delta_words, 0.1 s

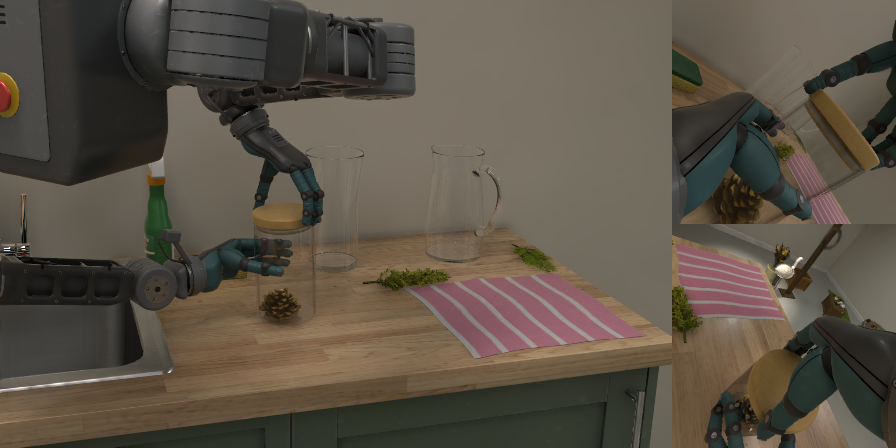R -72 451 1525, 0 100 -1, 88 0 -48, 92, tips 15 -8 124, 21 98 126, 4 100 125, -12 97 122. L -84 532 1522, 100 3 -5, -5 3 -100, 95, tips 15 11 123, 21 -101 126, 5 -98 126, -12 -97 123. Base. Camera 631, 0 30 96, 100 -1 0

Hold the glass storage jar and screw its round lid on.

R right 1 down 2 near 2 cw 13 close 15t499538502i498484502m501482500r502493501 L down 1 near 1 tipaway 0 close 15t495471502i499512503m500514499r501507501 B500500500
